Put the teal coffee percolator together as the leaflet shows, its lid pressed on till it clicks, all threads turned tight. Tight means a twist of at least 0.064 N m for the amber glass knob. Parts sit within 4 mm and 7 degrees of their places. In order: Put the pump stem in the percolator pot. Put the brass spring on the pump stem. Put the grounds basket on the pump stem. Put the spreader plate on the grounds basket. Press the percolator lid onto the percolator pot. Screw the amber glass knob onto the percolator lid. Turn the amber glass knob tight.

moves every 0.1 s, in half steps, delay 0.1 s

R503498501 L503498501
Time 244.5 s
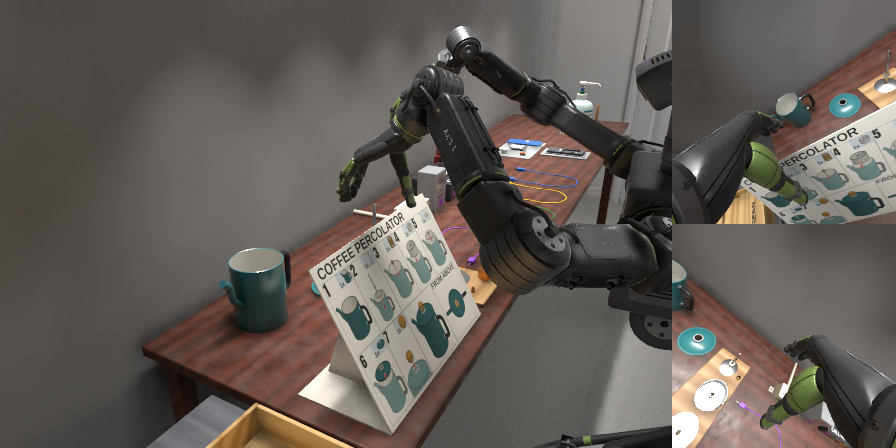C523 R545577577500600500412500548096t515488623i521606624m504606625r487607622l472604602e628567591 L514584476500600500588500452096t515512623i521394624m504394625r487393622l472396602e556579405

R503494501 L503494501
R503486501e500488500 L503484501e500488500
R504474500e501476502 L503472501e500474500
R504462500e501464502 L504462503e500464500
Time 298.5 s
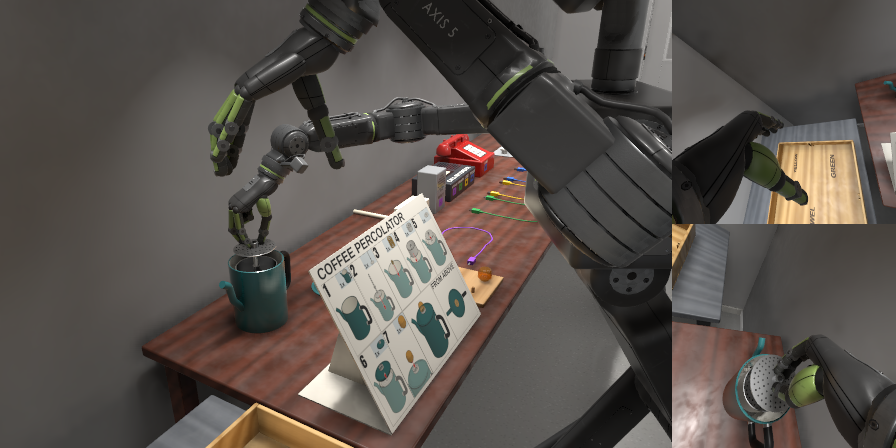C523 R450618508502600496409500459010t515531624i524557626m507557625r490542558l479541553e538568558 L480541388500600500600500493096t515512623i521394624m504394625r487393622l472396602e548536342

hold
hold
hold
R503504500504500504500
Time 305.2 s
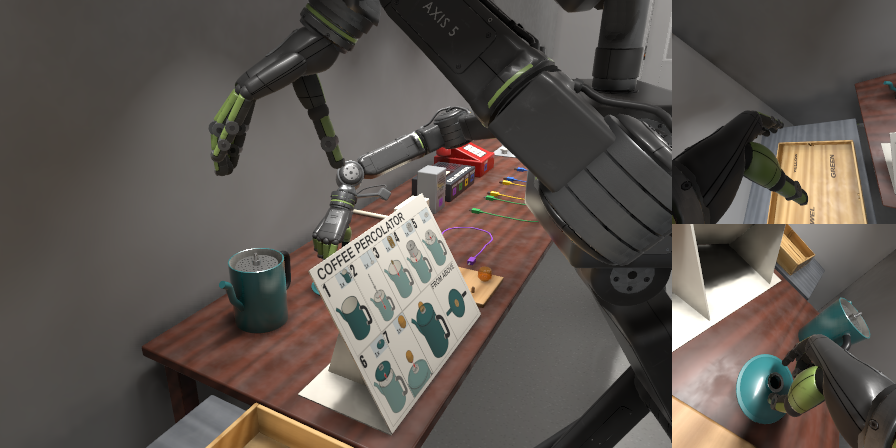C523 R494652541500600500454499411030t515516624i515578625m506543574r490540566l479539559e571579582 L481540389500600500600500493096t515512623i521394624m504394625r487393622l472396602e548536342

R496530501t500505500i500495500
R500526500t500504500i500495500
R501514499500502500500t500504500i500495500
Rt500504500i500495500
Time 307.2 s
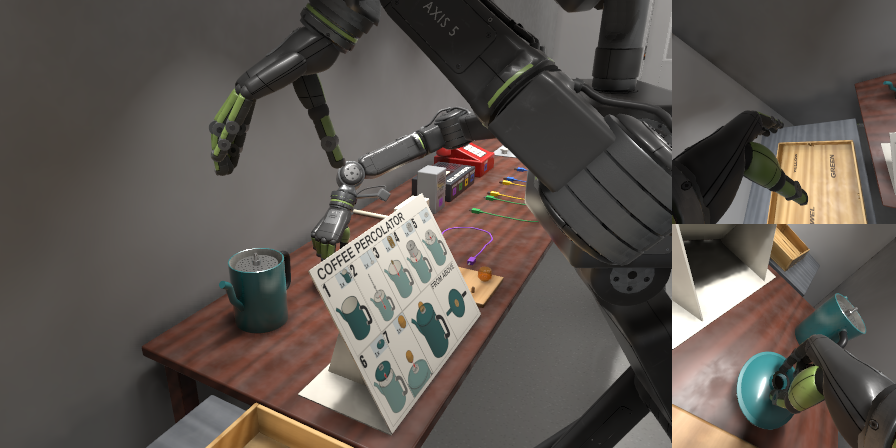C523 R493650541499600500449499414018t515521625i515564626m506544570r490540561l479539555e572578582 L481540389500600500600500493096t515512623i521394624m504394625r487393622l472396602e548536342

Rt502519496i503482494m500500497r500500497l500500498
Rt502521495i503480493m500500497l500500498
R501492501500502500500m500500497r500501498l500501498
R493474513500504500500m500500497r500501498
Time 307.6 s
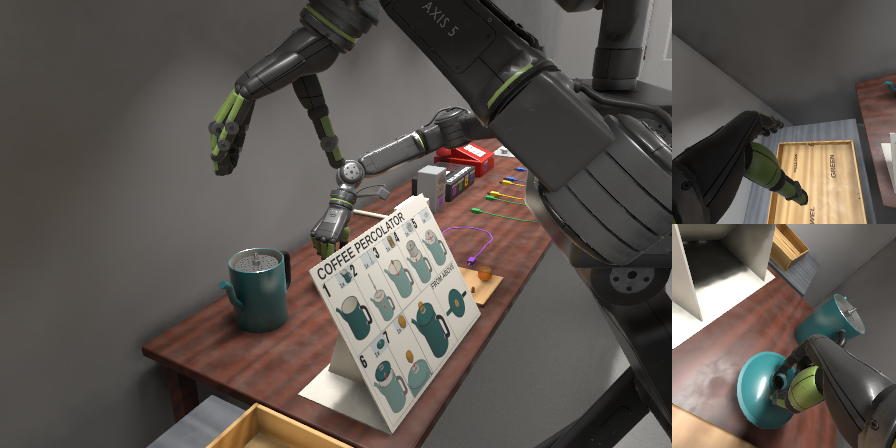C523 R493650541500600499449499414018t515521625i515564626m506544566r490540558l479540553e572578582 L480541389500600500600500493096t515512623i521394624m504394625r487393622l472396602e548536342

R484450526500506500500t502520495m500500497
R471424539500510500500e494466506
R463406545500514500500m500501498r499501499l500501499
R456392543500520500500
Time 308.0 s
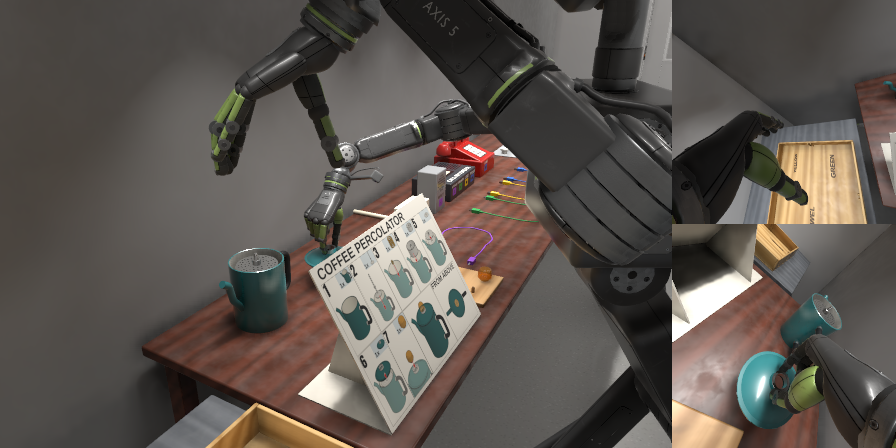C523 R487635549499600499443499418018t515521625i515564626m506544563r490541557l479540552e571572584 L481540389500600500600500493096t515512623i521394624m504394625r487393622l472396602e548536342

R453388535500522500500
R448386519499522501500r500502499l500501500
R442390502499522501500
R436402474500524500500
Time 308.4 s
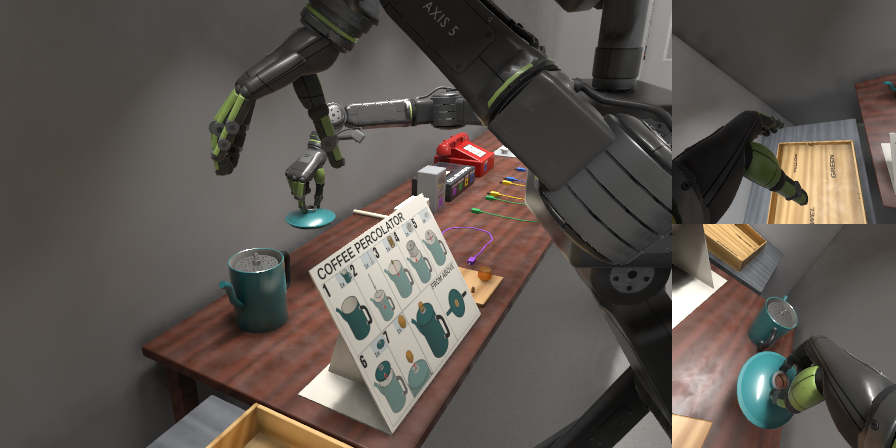C523 R475611554499600499430498429018t515521625i515564626m506545562r490543556l478542551e565565582 L481540389500600500600500493096t515512623i521394624m504394625r487393622l472396602e548536342

R430416446500524500500e437464464
R432448418501524501500
R436476399500524503500
R441504391500522503500
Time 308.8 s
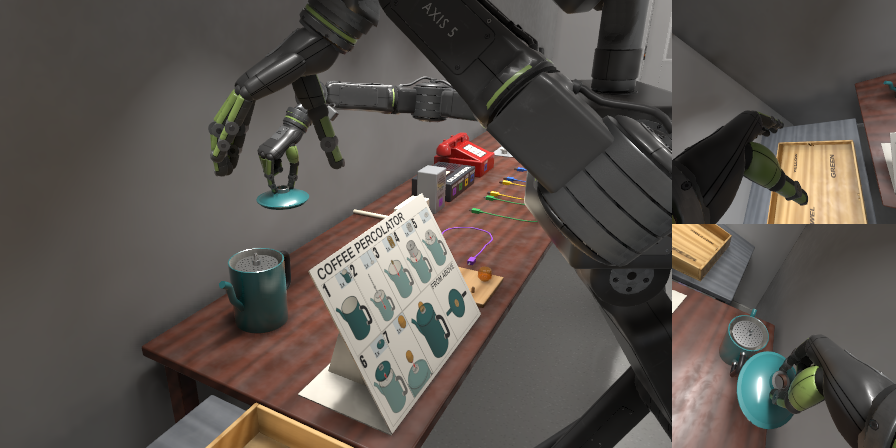C523 R460600538499600499418498443018t515521625i515564626m506545562r490543556l478542551e551560573 L480541389500600500600500493096t515512623i521394624m504394625r487393622l472396602e548536342

R446526392500522503500
R446540398500520503500
R450546408499516501500e446510432
R461542431499512501500
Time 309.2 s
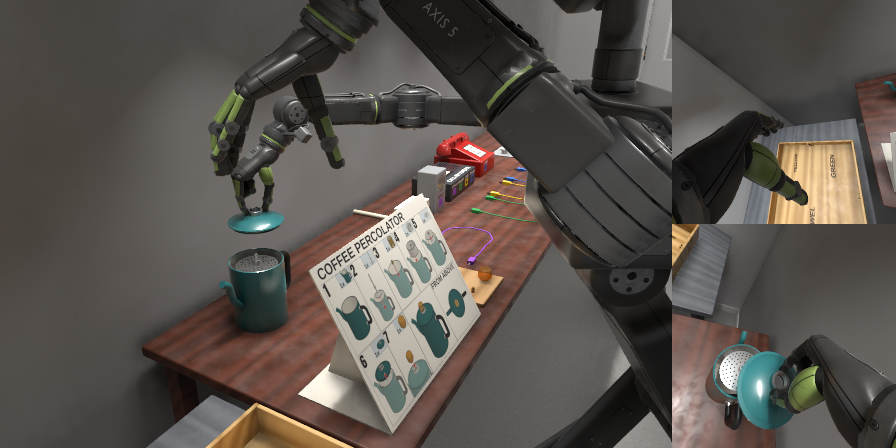C523 R447607516498600499410498456018t515521625i515564626m506545562r490543556l478542551e539562560 L480540388500600500600500493096t515512623i521394624m504394625r487393622l472396602e548536342

R474532455501508501500
R488518480
R499504496
R504498504499500501500
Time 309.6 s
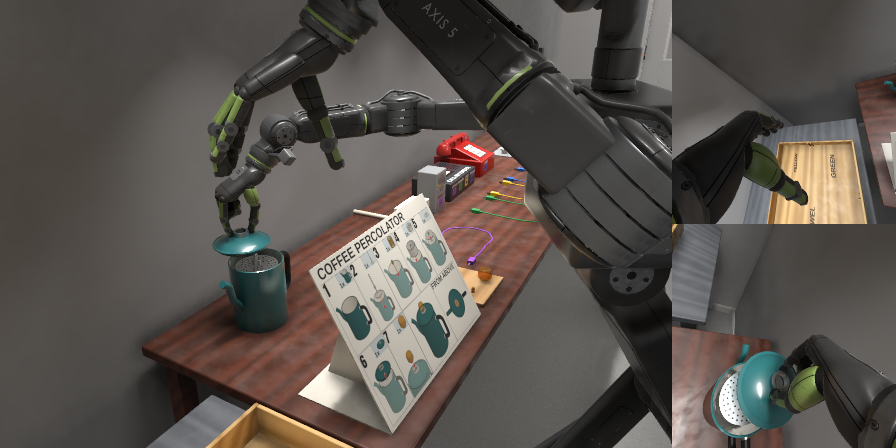C523 R443612510498600500409498459018t515521625i515564626m506545562r490543556l478542551e535563553 L480541388500600500600500493096t515512623i521394624m504394625r487393622l472396602e548536341

hold
R506498500
R517502494
R531508491501500501500
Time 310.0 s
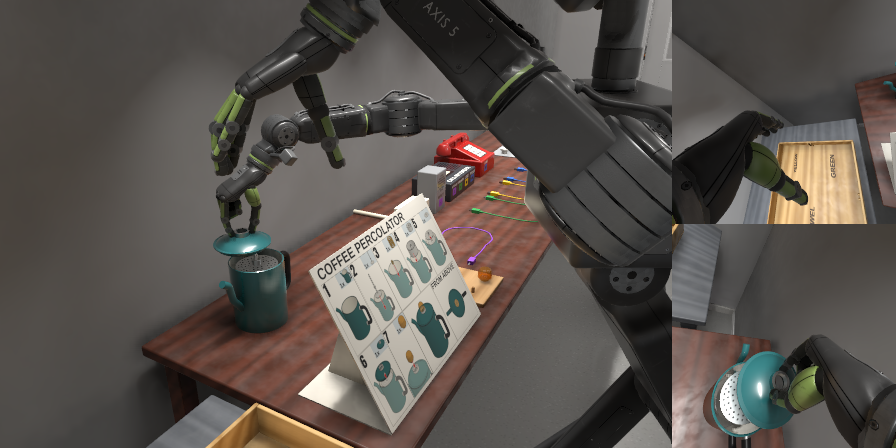C523 R444613509498600499409498459018t515521625i515564626m506545562r490543556l478542551e536563555 L480541388500600500600500493096t515512623i521394624m504394625r487393622l472396602e548536341

R537510491
R534512491
R520518494
R508524497
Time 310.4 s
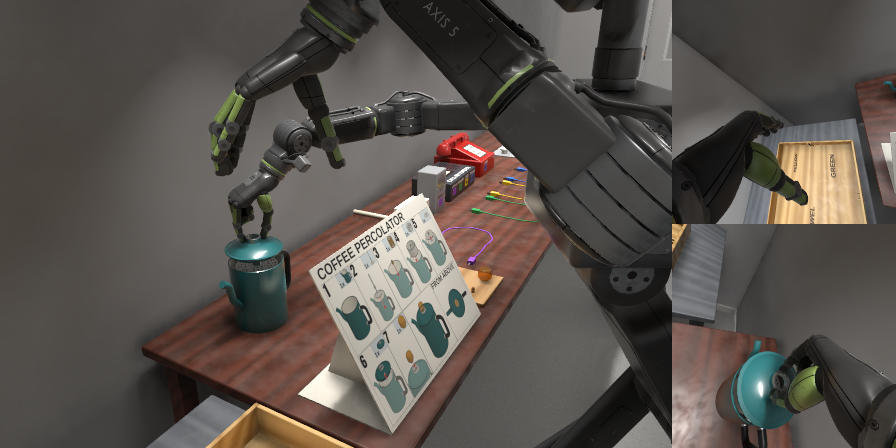C523 R451616507497600500409497459018t515521625i515564626m506545562r490543556l478542551e538565559 L481540388500600500600500493096t515512623i521394624m504394625r487393622l472396602e548536341

R501522501
R501518501t500520495
R503514500
R503514500
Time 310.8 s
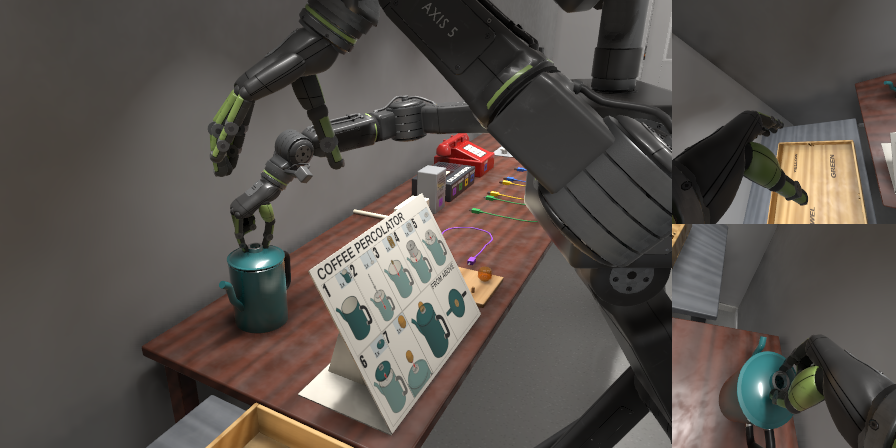C523 R450621507497600500409497459018t514521625i515564626m506545562r490543556l478542551e538567558 L480541388500600500600500493096t515512623i521394624m504394625r487393622l472396602e548536342

R503514500
R504520501
R503526503
R503530503
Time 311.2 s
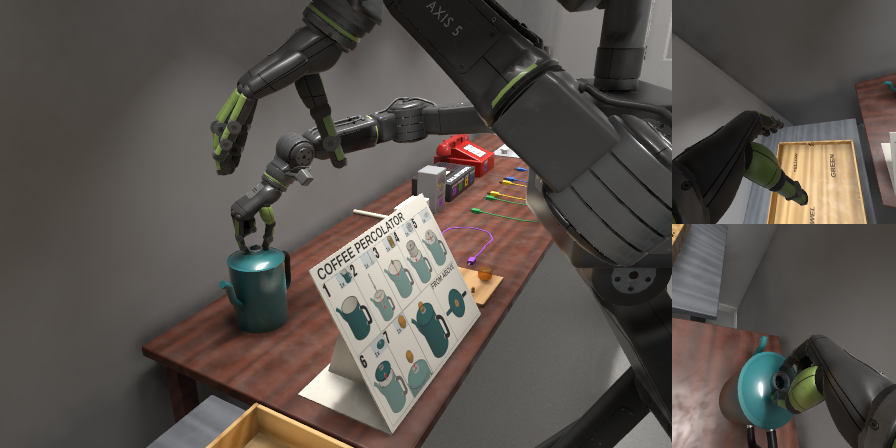C523 R450621507496600500409497459018t513521624i515563626m506545562r490543556l478542551e538568558 L481540388500600500600500493096t515512623i521394624m504394625r487393622l472396602e548536342

R503530503t503520496
hold
hold
R506520503
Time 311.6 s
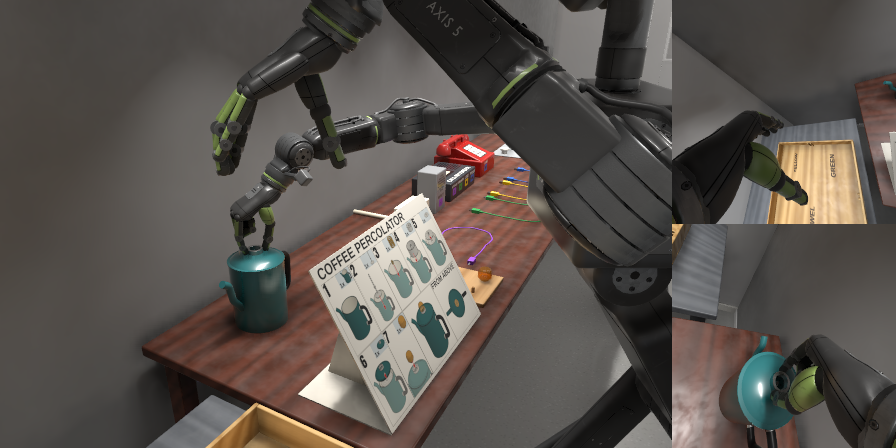C523 R450621507497600500409497459019t513521624i515563626m506545562r490543556l478542551e538568557 L481540388500600500600500493096t515512623i521394624m504394625r487393622l472396602e548536342

R506512503
R506504503
R506498503e501492504
R506494503
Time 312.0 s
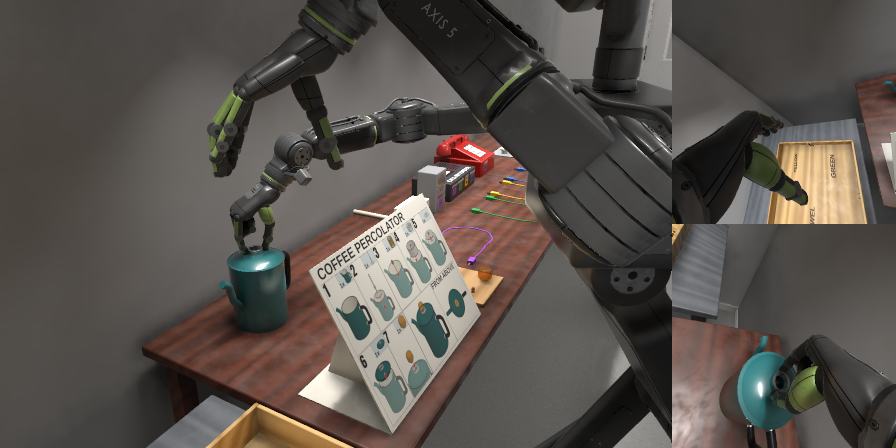C523 R450621507497600500409498459018t514521625i515563626m506545562r490543556l478542551e538567558 L480541388500600500600500493096t515512623i521394624m504394625r487393622l472396602e548536342

R504490501
hold
hold
Rt501515497i502485495
R503492500499498501500t501505499i501495499
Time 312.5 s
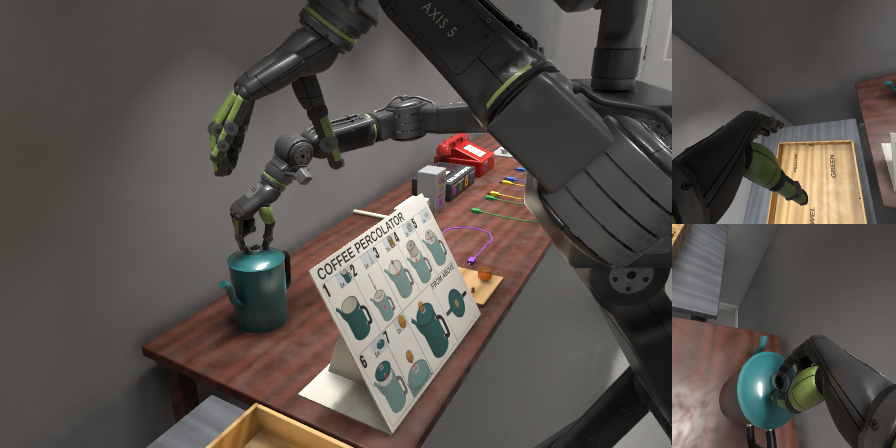C523 R450621507497600500409498459018t514521625i515563626m506545562r490543556l478542551e538566558 L480541388500600500600500493096t515512623i521394624m504394625r487393622l472396602e548536341

R503492500500496500500t500499500i500501500
R504490501t500497500i500503500
R504480501t500495500i500504500
R504472501t500489500i500516499m500499505r500498504l501498502
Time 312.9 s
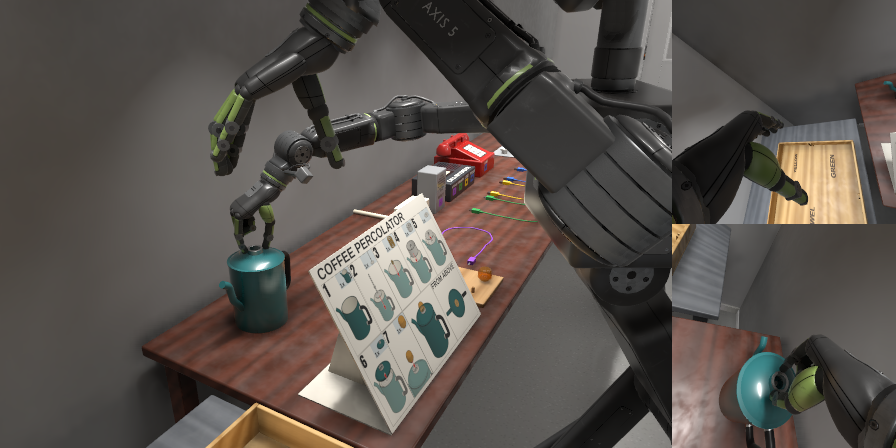C523 R450620507497600500410497457022t514519625i515566626m506545562r490543556l478542551e538566558 L481540388500600500600500493096t515512623i521394624m504394625r487393622l472396602e548536341

R501480501t501495500i500512499m500499504r500499503l500499502
R501492501t501500500m500498508r500498507l501498505
Ri500501500m500499507l500499503
Rm500500506r500500504
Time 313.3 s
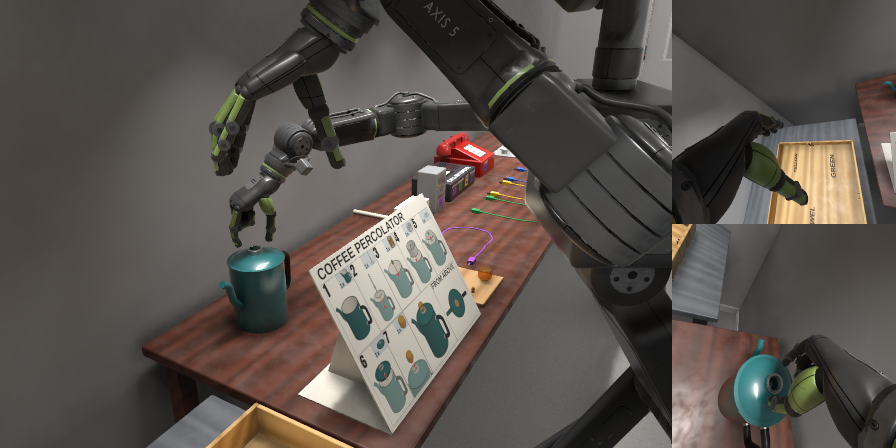C523 R450617507497600500410498457032t515513625i515579625m506543569r490541561l479540555e538565559 L481541388500600500600500493096t515512623i521394624m504394625r487393622l472396602e548536342

Ri500499500m500501504r500500502l501499503
Rt500501500r500500502
hold
R503500503r500500502l500500502
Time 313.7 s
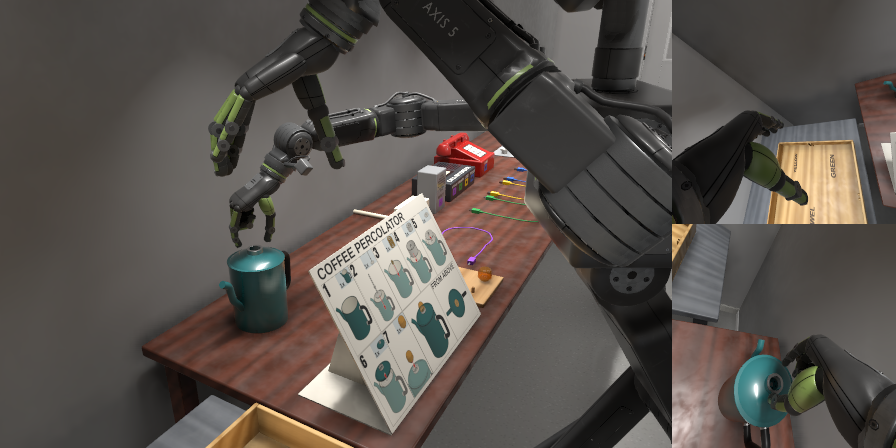C523 R450616507497600500410498457030t515515625i515578625m506544574r490541565l479539558e538565559 L481541388500600500600500493096t515512623i521394624m504394625r487393622l472396602e548536342

hold
R504498501
hold
hold
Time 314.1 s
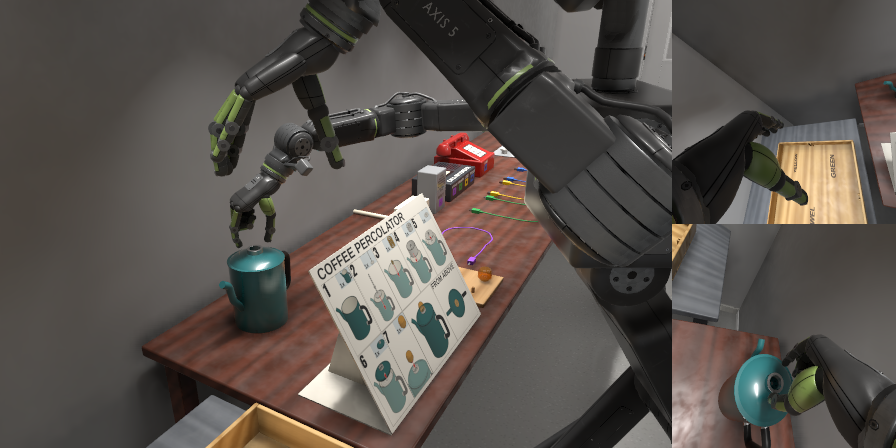C523 R451617507497600500410498457030t515516625i515578625m506544574r490541566l479539560e538565559 L481541388500600500600500493096t515512623i521394624m504394625r487393622l472396602e548536342

Rt500499500i500502500m500500501
Rt500494501i502509502m499501512
Rt500484501i504518501m499513534
Rt500477499i506520500m499543547
Rt500479497i504515498m500557537
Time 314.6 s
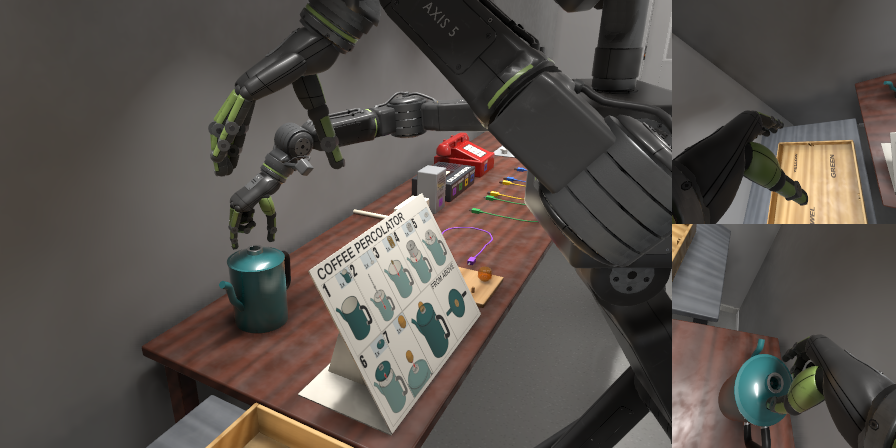C523 R451617508497600500410498457060t515501626i519595627m505556609r490541566l479539560e538565559 L481541388500600500600500493096t515512623i521394624m504394625r487393622l472396602e548536341

Ri505511497m501543516
Rm501524501
Rm501511499
hold
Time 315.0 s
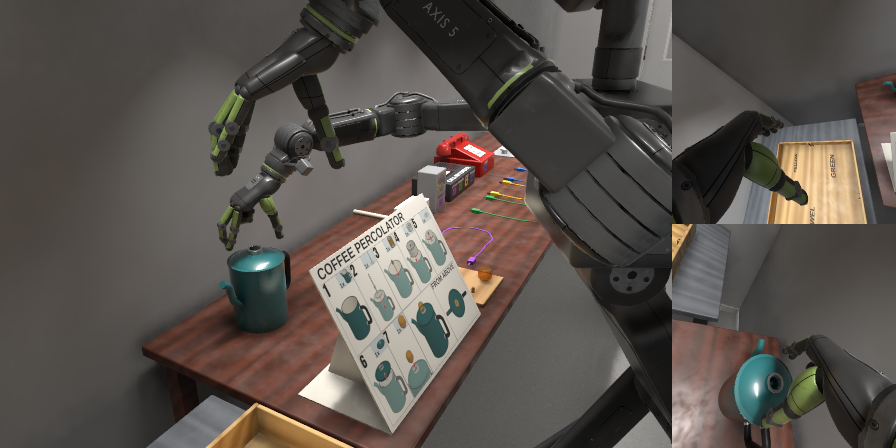C523 R451617508497600500410498457096t515488623i523601626m506603625r490541566l479539560e538565559 L481541388500600500600500493096t515512623i521394624m504394625r487393622l472396602e548536341

hold
hold
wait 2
R523486517499496501500t500513502i500496500m500492501
R546472533499494501500t500518502i500491500m500487501
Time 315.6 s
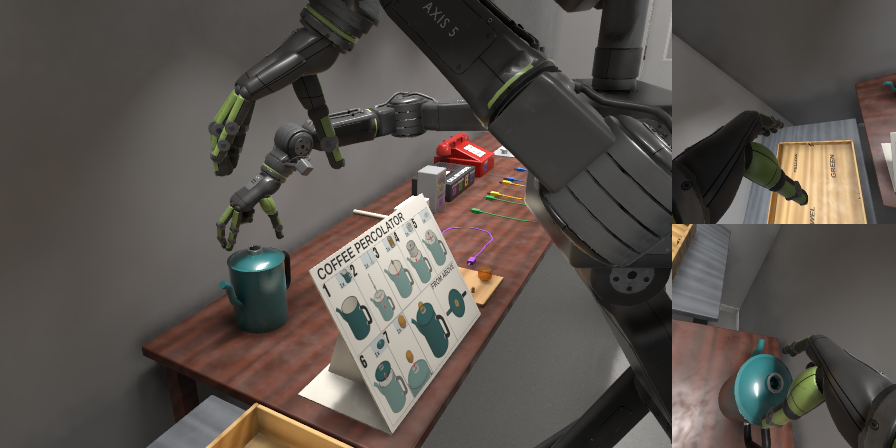C523 R452616509497600500410497456096t515490623i523600626m506605625r490541566l479539560e540565561 L480541388500600500600500493096t515512623i521394624m504394625r487393622l472396602e548536342

R572462552500490500500t500516501m500487500
R592460566500486500500t500512500m500489500
R603464574500484500500t500511500i500494499m500488500
R609474574500482497500t500507500i500491500m500488500e595484569
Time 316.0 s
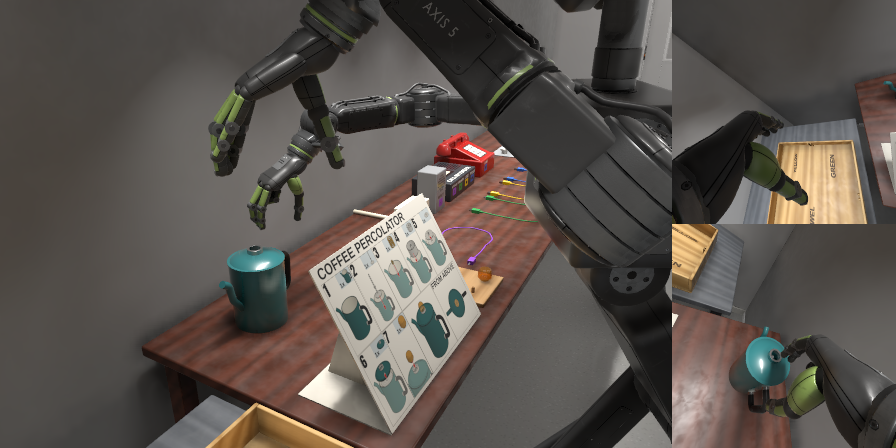C523 R470608522496600500415496448065t515510625i523591626m506588626r490541566l479539560e556562577 L481540388500600500600500493096t515512623i521394624m504394625r487393622l472396602e548536341

R613484573500480497500t500505500i500490500m500495500e606484563
R614494571500480497500i500492500m500495500
R619506567500480497500t500504500i500501500m500498500r500500499
R620516560500478497500t500501500i500497500m500497500
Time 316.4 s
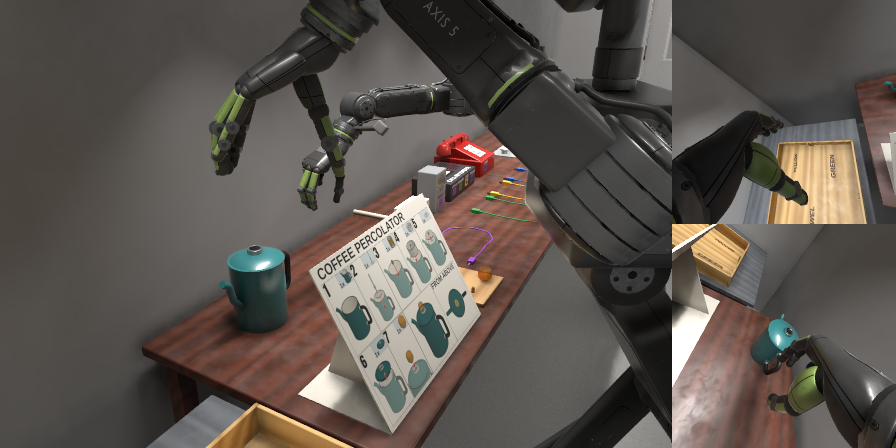C523 R495607537497600500423497436051t515515625i523581626m506580626r490541566l479539560e581559589 L481540389500600500600500493096t515512623i521394624m504394625r487393622l472396602e548536342

R621524556500478497500t500504499i500497499m500497499l500500499
R623532549500478497500t500499500i500497500m500499500l500501500
R621542539500480497500
R621550530500480497500r500500501
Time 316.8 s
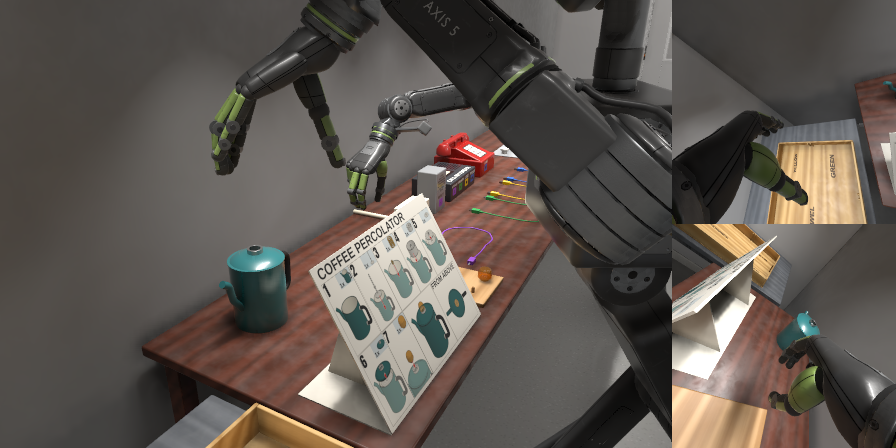C523 R521614548498600499434498425048t515516624i523579626m506579625r490541566l479539559e607556592 L481540389500600500600500493096t515512623i521394624m504394625r487393622l472396602e548536342

R622554520501480499500
R622558512501482499500e587480481
R619562501500482497500
R619564492500482497500
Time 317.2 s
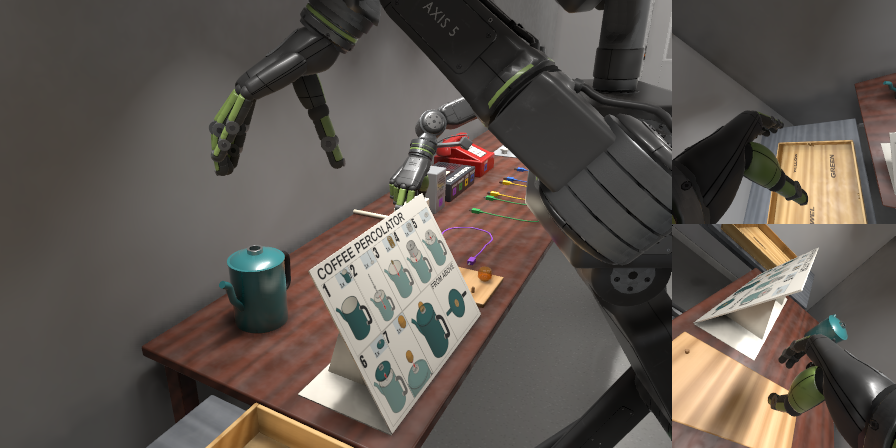C523 R548627550499600499445499416049t515515625i523579626m506579625r490541566l479540560e626551588 L481541389500600500600500493096t515512623i521394624m504394625r487393622l472396602e548536342

R616564484501484499500
R613564475501486499500
R608564468501488499500
R601560464501488499500e527494487
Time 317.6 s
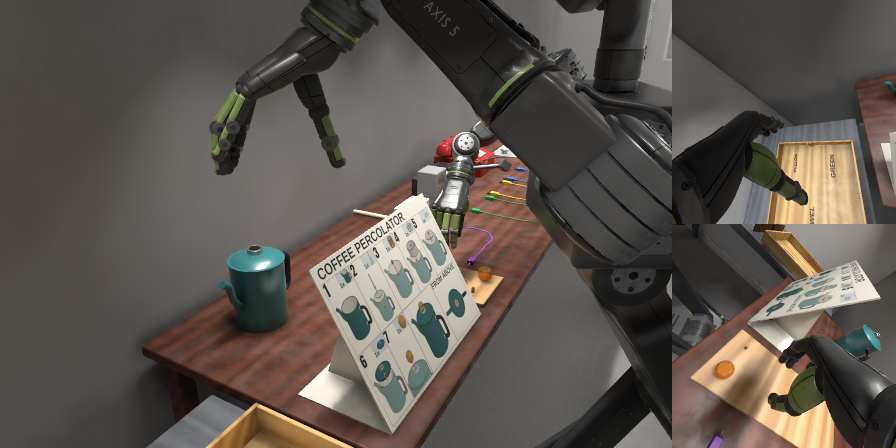C523 R572641545499600500454499411049t515515625i523579626m506579625r490541566l479540560e636546583 L481540389500600500600500493096t515512623i521394624m504394625r487393622l472396602e548536342

R577548469500492500500
R552534475500494500500
R528518485
hold
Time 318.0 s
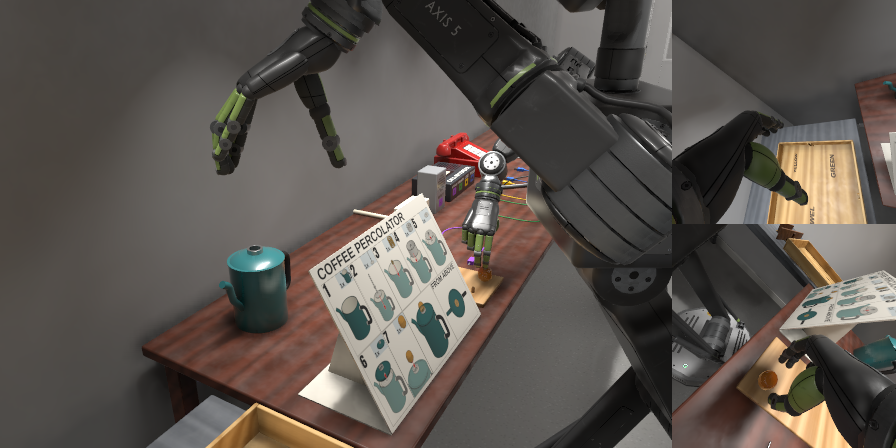C523 R585649540499600500458500409049t515515625i523579626m506579625r490541566l479540560e638546582 L481540389500600500600500493096t515512623i521394624m504394625r487393622l472396602e548536342

hold
hold
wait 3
R499498499
hold
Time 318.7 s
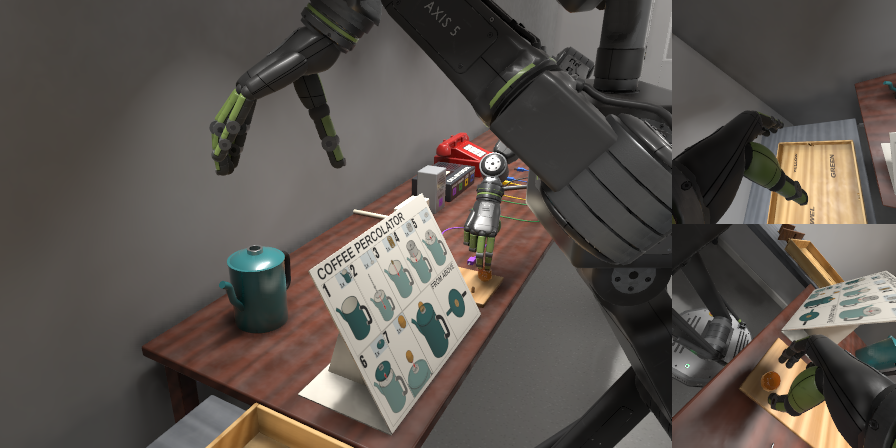C523 R585649540500600500458500409049t515515625i523579626m506579625r490541566l479540560e638546583 L481540389500600500600500493096t515512623i521394624m504394625r487393622l472396602e548536342

hold
hold
R501516496t500505500i500495500m500495500
R500534494
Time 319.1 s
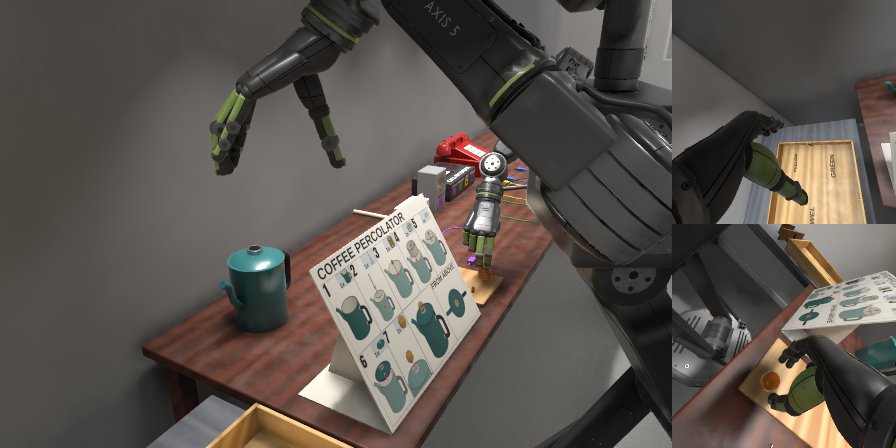C523 R584651539500600500458500409048t515516625i523578626m506578625r490541566l479540560e637547583 L481540389500600500600500493096t515512623i521394624m504394625r487393622l472396602e548536342

R500536497t500505500i500494500m500495500
R500530500t500505500i500493500m500495500
R500518500500502500500t500504500i500493500m500495500e476506510
Rt500504500i500493500m500495500e483498506
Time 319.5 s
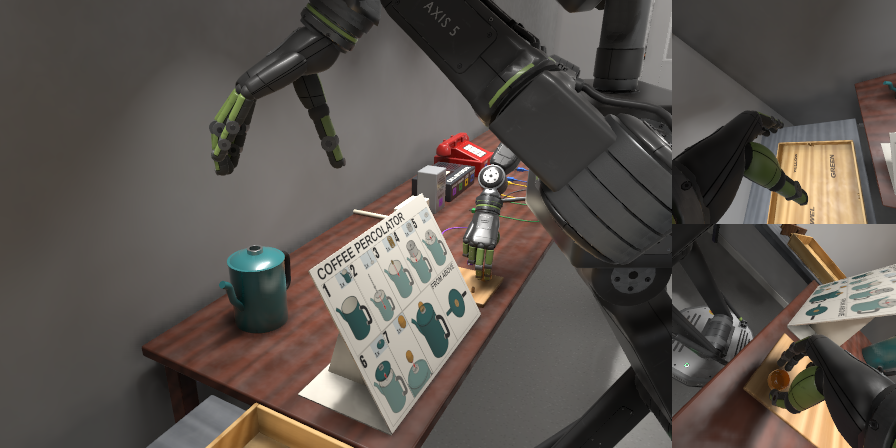C523 R584657539500600500458500409033t515522625i523570626m506571625r490541566l479540560e631550586 L481540389500600500600500493096t515512623i521394624m504394625r487393622l472396602e548536342

R501500499500502500500t500505500i500493500m500495500
R501500499500504500500t500502500i500498500m500495500
Rt500500499i500499499m500494500
R501498501500502500500t501506499i500495499m500498499r500500499
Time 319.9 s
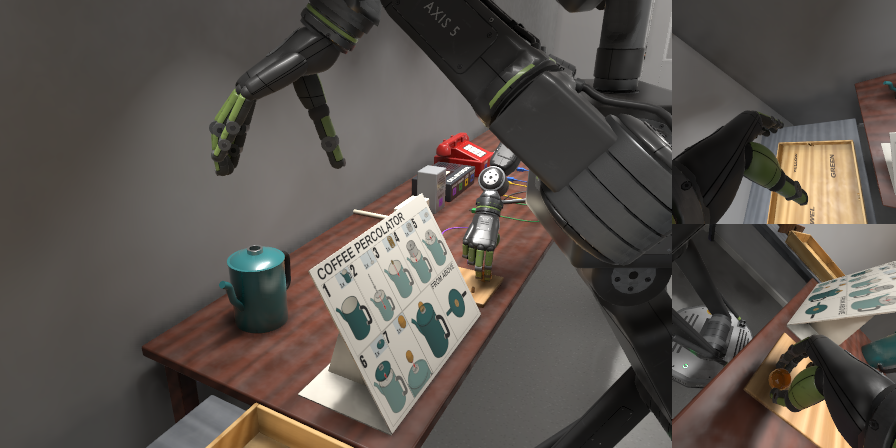C523 R584657539500600500456500410030t515522625i524567626m506567626r490541566l479540560e630550587 L481540389500600500600500493096t515512623i521394624m504394625r487393622l472396602e548536342

R501498501500502500500t501512497i500492498m500497498r500500497l500500498
R500500500500504500500t501518496i499491498m500495497
Rr500500497l501500497
R501498499500502500500r500500497
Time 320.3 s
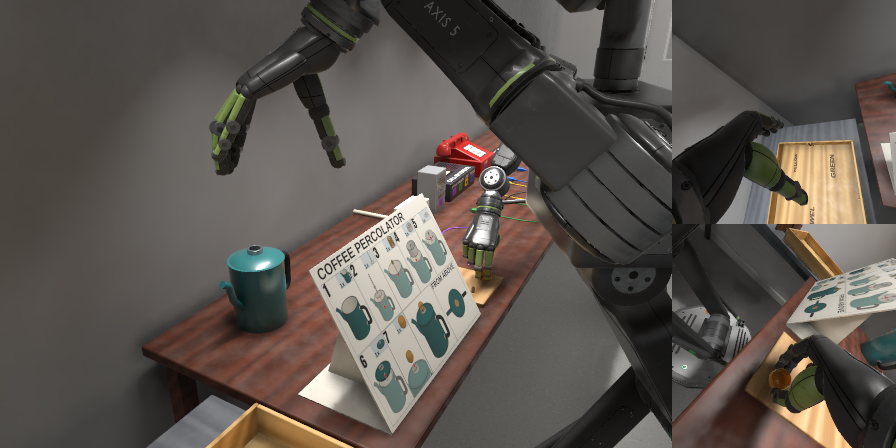C523 R584658539500600499454500411027t514524624i524565626m506566625r490541563l479540558e630550586 L481540389500600500600500493096t515512623i521394624m504394625r487393622l472396602e548536342

R501494499i499491498m500494498r500500497l501501498
R500488500r500500497l500500498
R500478500
R501470499t503516496i498491497r500500497l500500498
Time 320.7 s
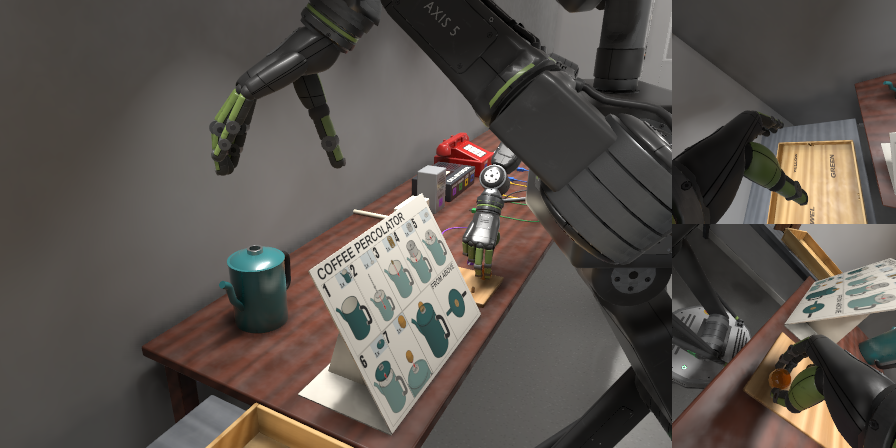C523 R584655539500600499454500411027t514524624i524565626m506566625r490540560l479540555e632548586 L481540389500600500600500493096t515512623i521394624m504394625r487393622l472396602e548536342

R501468499
R503474500r500501497l500501498
R501484499
hold
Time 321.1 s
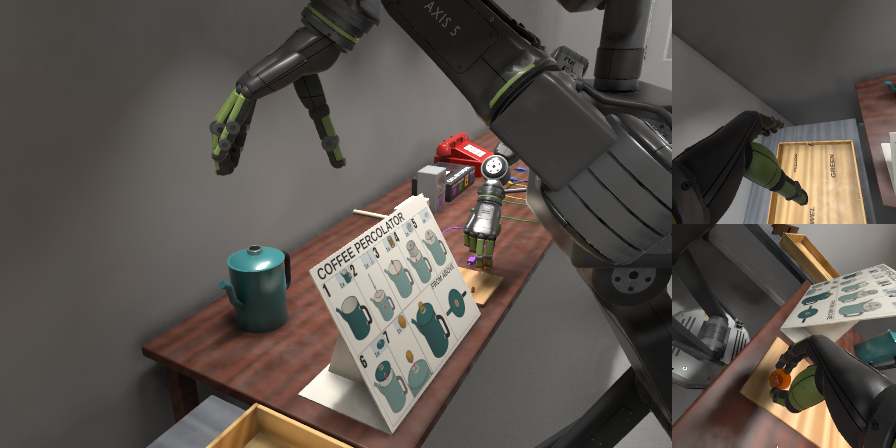C523 R584650539500600500454500411027t515524624i524565626m506566625r490541557l478541553e636545583 L481540389500600500600500493096t515512623i521394624m504394625r487393622l472396602e548536342

R500498500r499501499l500501498
hold
R499496501
R483482512
R465464525
